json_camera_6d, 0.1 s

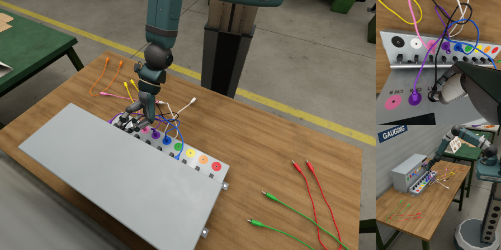R -196 8 555, -79 60 -7, 47 69 55, 5, tips 17 32 124, 16 60 126, 7 45 62. Camera 1447, -1 -55 -83
{"arm": {"position": [-0.196, 0.008, 0.555], "rotation": [-0.385, -0.405, 0.829, 0.472, 0.686, 0.554], "gripper": 0.005, "thumb": [0.017, 0.032, 0.124], "index": [0.016, 0.060, 0.126], "middle": [0.007, 0.045, 0.062]}}

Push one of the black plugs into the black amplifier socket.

{"arm": {"position": [-0.196, 0.008, 0.554], "rotation": [-0.385, -0.405, 0.829, 0.472, 0.686, 0.554], "gripper": 0.003, "thumb": [0.016, 0.035, 0.124], "index": [0.016, 0.056, 0.126], "middle": [0.006, 0.045, 0.068]}}
